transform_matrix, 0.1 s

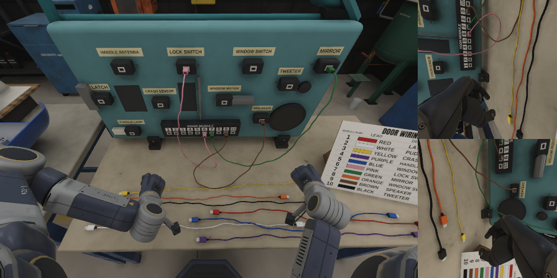R 411 -363 139, 27 -66 -70, 92 39 -1, 14, tips 15 26 124, 15 67 125, 6 43 74, -10 40 66, -21 39 59. L 388 231 118, 25 66 -71, -93 37 2, 13, tips 15 -27 124, 15 -67 125, 6 -43 74, -10 -41 66, -21 -39 60. Base. Head 0 48. Camera 111 1 710, 67 0 -74, 0 -100 0
right matrix: -0.279 0.920 0.274 0.411 0.644 0.391 -0.658 -0.363 -0.712 -0.007 -0.702 0.139; gripper: 0.014; thumb: 0.015 0.026 0.124; index: 0.015 0.067 0.125; middle: 0.006 0.043 0.074; ring: -0.010 0.040 0.066; little: -0.021 0.039 0.059
left matrix: -0.273 -0.929 0.251 0.388 -0.652 0.370 0.662 0.231 -0.707 0.017 -0.707 0.118; gripper: 0.013; thumb: 0.015 -0.027 0.124; index: 0.015 -0.067 0.125; middle: 0.006 -0.043 0.074; ring: -0.010 -0.041 0.066; little: -0.021 -0.039 0.060
base: 0.000 0.000 0.000
head: 0.001 0.838

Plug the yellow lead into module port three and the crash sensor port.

right matrix: -0.195 0.960 0.200 0.425 0.672 0.279 -0.686 -0.384 -0.714 0.000 -0.700 0.115; gripper: 0.013; thumb: 0.016 0.026 0.124; ring: -0.010 0.040 0.065
left matrix: -0.192 -0.966 0.174 0.394 -0.681 0.258 0.685 0.280 -0.707 0.013 -0.707 0.101; little: -0.021 -0.039 0.059
head: 0.004 0.837
